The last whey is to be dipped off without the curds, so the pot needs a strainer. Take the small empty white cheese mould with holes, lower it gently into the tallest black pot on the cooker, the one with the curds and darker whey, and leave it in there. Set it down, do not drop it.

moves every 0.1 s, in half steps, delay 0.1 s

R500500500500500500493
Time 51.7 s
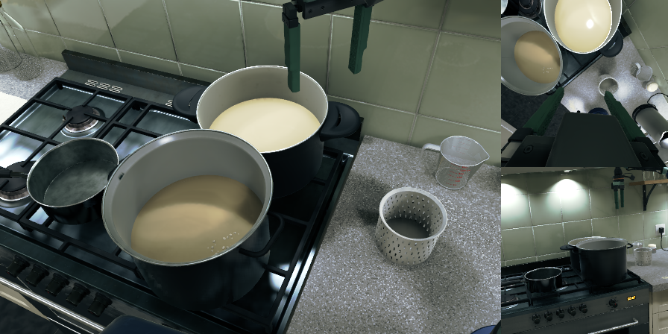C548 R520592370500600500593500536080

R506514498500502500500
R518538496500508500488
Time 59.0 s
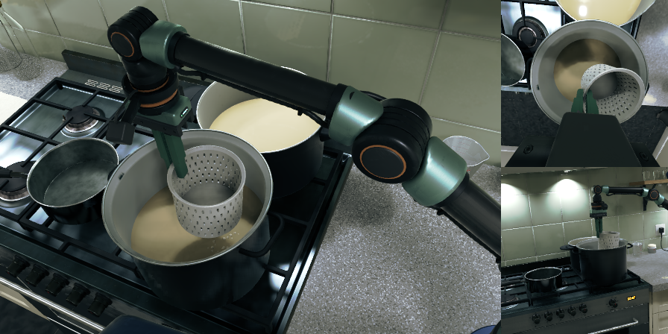C548 R464627359501600500591499458005

R496568499496504493500
R497556499496502493500
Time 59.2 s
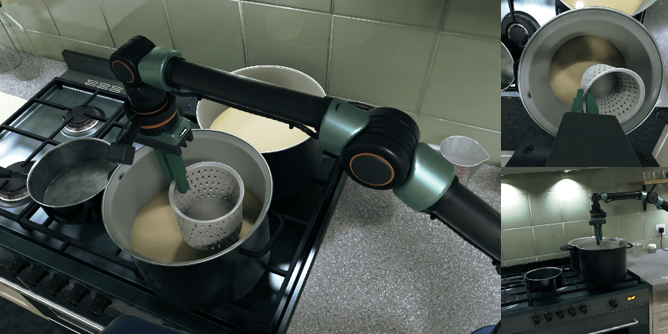C548 R463636359503600498590496456005

R497546499497502492500
R499536498498502494500
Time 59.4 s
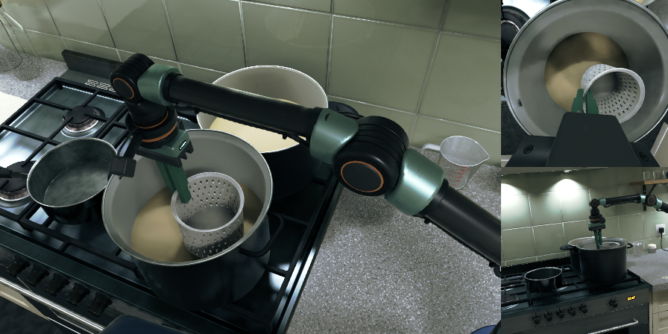C548 R463642359506600497589493456005

R499532498499502496500
R500530500
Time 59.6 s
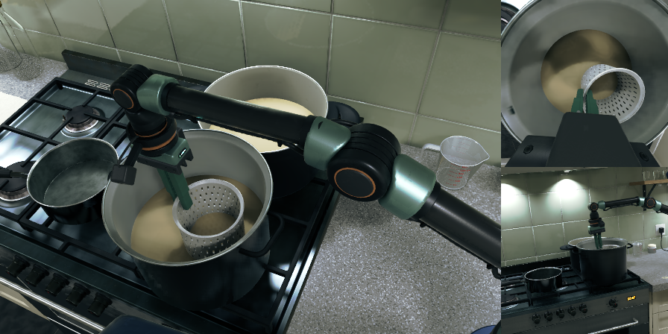C548 R463645359508600496589491455005

R500528500499500498500
R500528500499500498500
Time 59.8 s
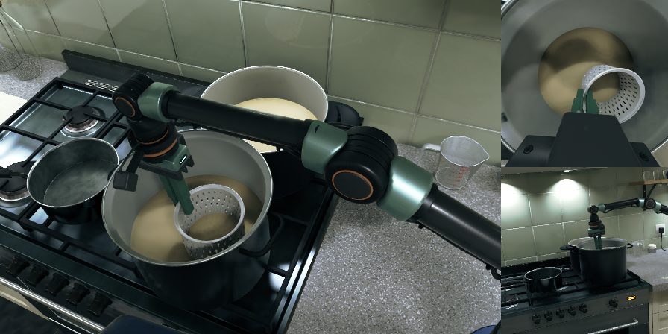C548 R463649358509600496589490455005

R500524500
hold
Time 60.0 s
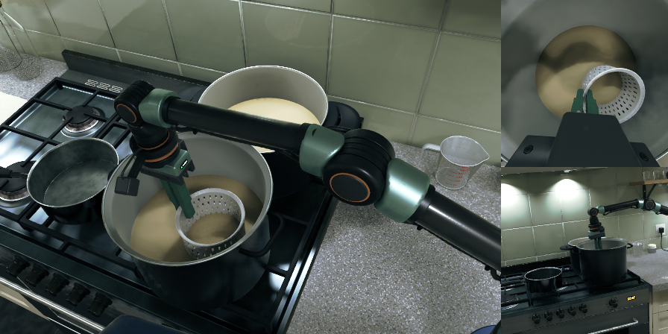C548 R463652358509599495588489455005

R500504500
hold
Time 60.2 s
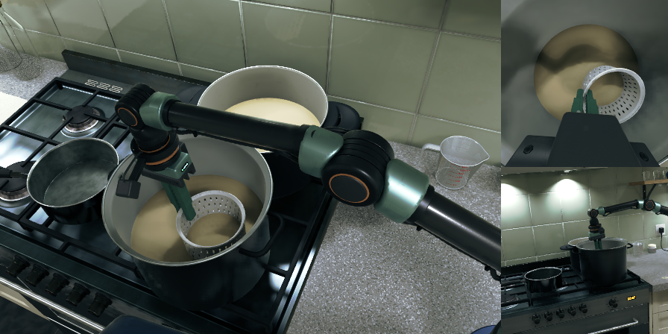C548 R463652358510599495588489455005

hold
hold
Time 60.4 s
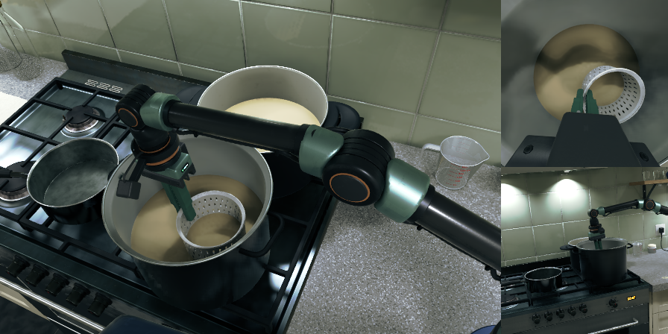C548 R463653358509599495588489455005

hold
hold
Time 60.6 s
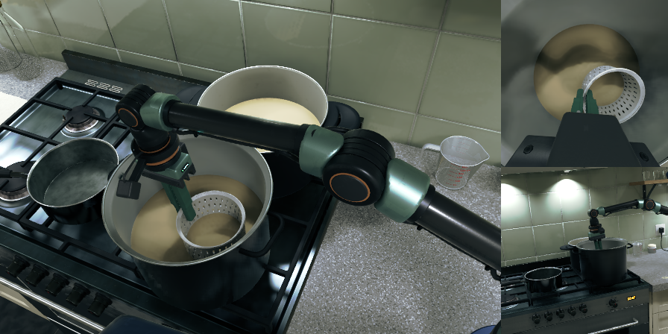C548 R463653358509599495588490455005

hold
R500502500
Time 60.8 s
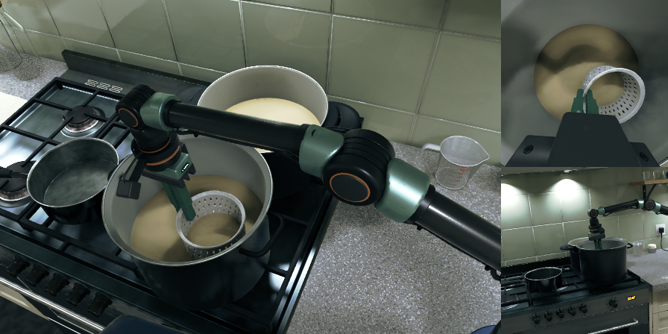C548 R463653358509599495588490455005

R500508500
R500512500
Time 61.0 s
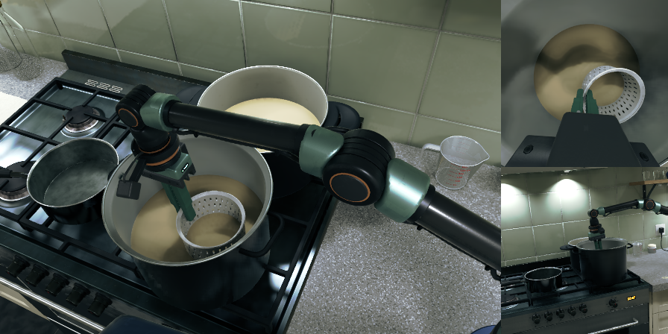C548 R463653358509599495588490455005

R500512500
R500512500
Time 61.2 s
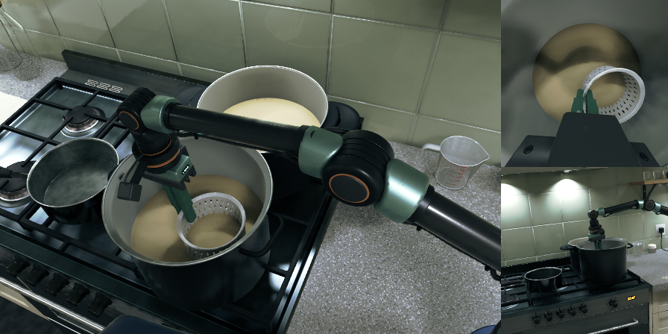C548 R463654358509599495588489455005

R500514500
R500514500
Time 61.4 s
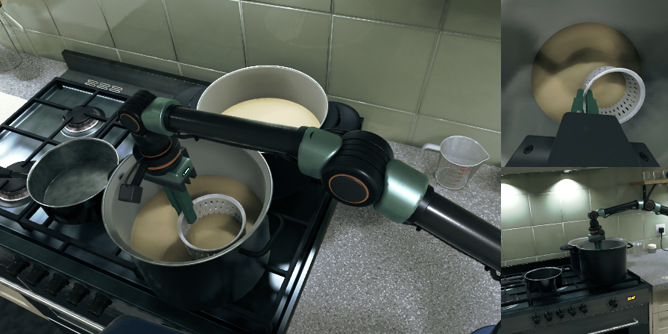C548 R463655358510599495588489455005

R500498500
R500494500
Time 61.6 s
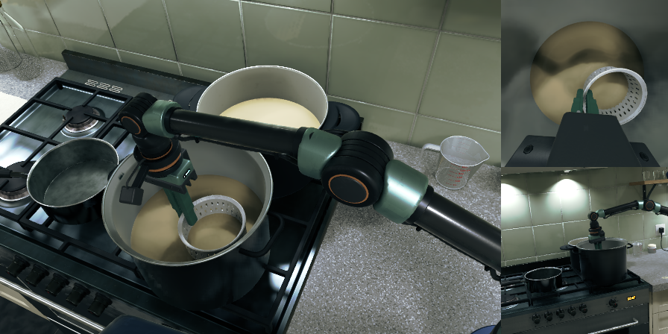C548 R463656358510599495588489455005

hold
hold
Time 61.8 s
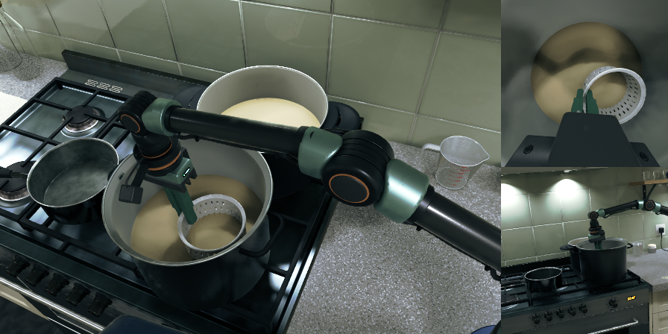C548 R463655358509599495588489455005

hold
hold
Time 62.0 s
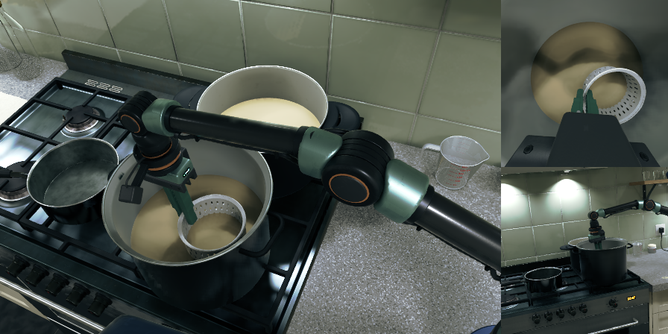C548 R463655358509599495588489455005

hold
hold
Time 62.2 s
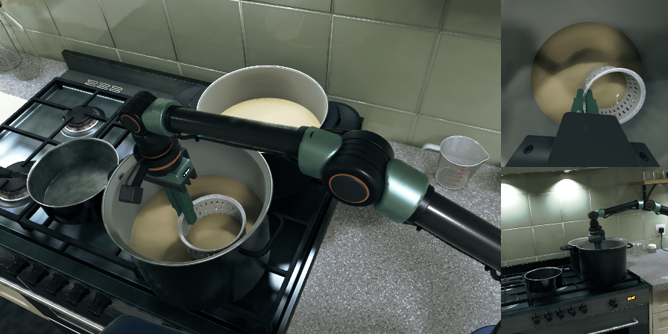C548 R463655358509599495588489455005

hold
hold
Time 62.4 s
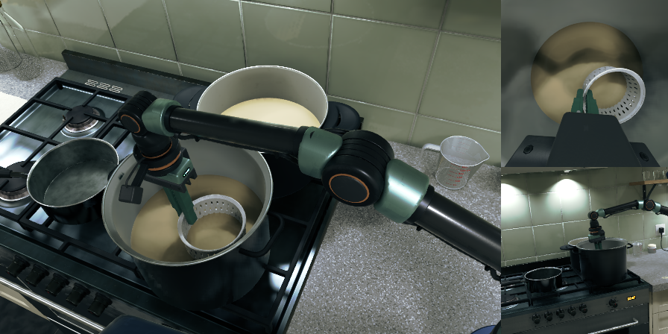C548 R463655358509599495588489455005

R500502500
R500506500
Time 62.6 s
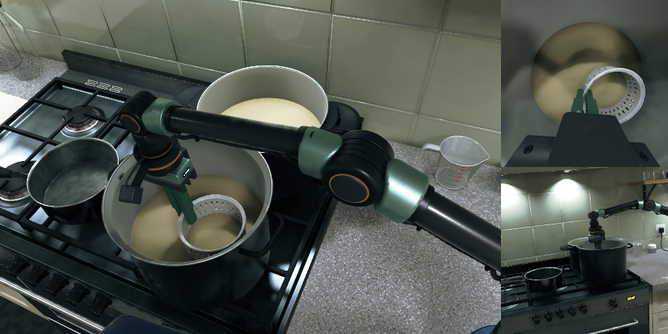C548 R463655358509599495588489455005

R500510500
R500514500
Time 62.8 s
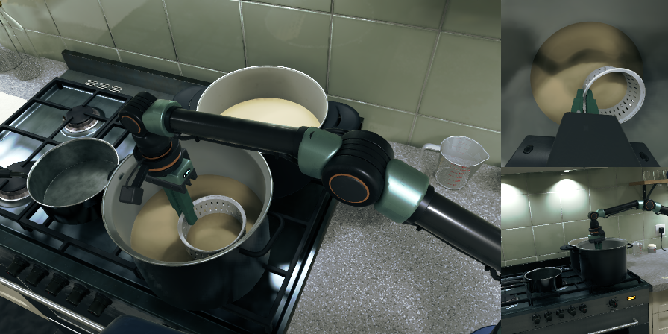C548 R463656358509599495588489455005

R500514500
R500514500
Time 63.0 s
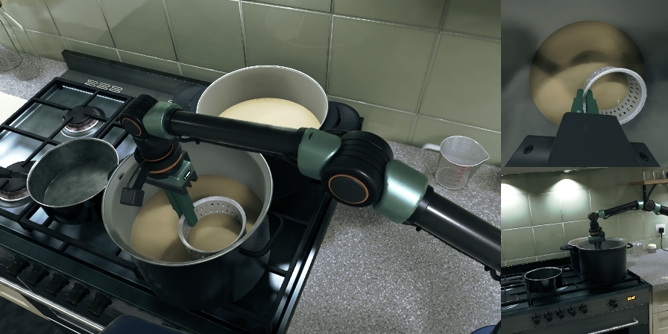C548 R463657358510599495588489455005

R500500500
hold
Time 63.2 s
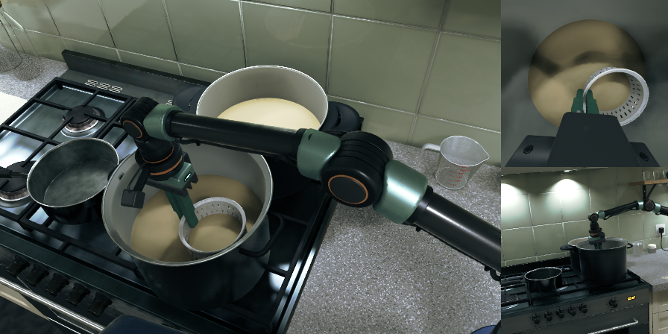C548 R463658358510599495588489455005

hold
hold
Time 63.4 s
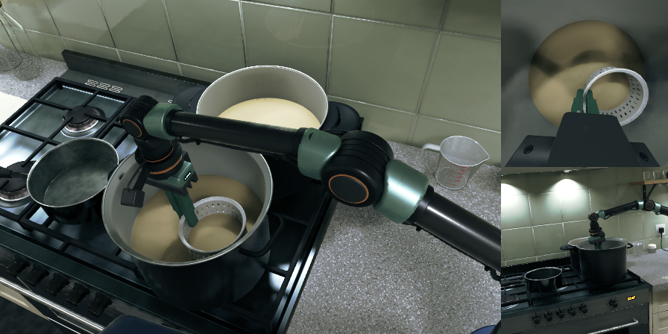C548 R463657358509599495588489455005

hold
hold
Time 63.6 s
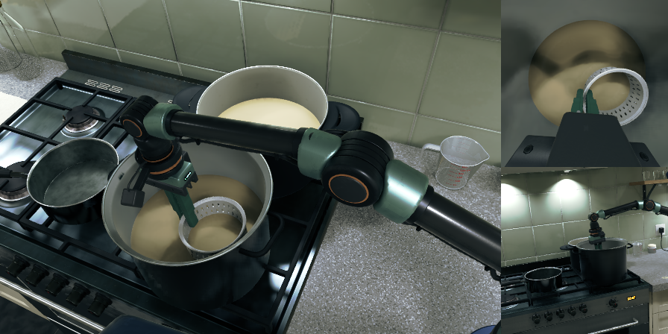C548 R463657358509599495588489455005

hold
hold
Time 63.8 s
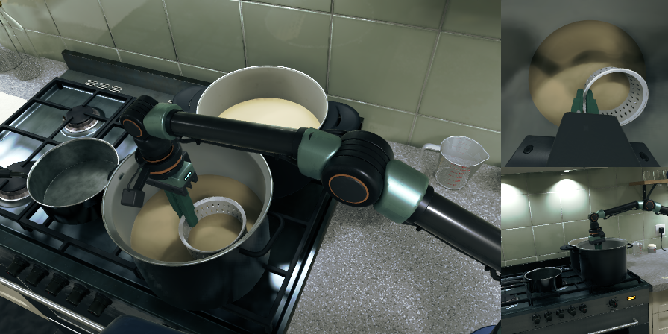C548 R463657358509599495588489455005

hold
R500500500500500500525
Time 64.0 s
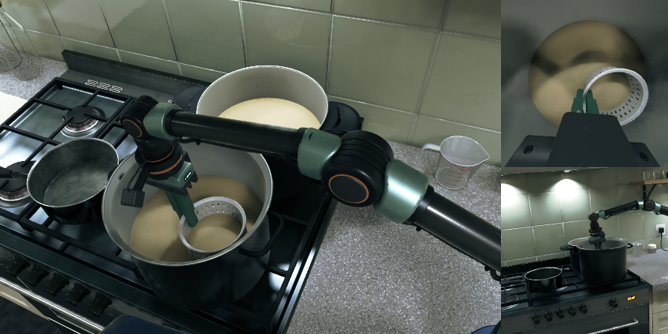C548 R463657358509599495588489455005

hold
hold
